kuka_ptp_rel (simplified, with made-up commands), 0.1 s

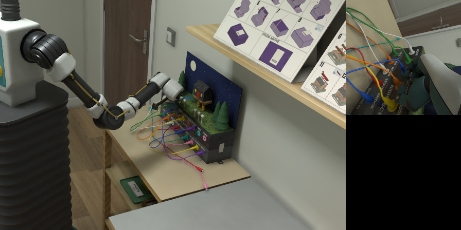R joints 24 25 84 51 -69 -81, 587 -343 126, 49 -20 -85, 39 92 1, 8, tips 18 30 107, 18 64 108, 6 43 73, -10 40 69, -22 39 57. Torso joints 424. Base. Camera -898 -1350 1067, 73 50 -47, 60 -80 8

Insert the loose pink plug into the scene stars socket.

PTP_REL {A1 -3.52, A2 2.18, A3 4.74, A4 -2.22, A5 1.60, A6 6.76}
GRIP(11.2)
SET_index({index_x -0.6, index_y 1.9, index_z 0.7})
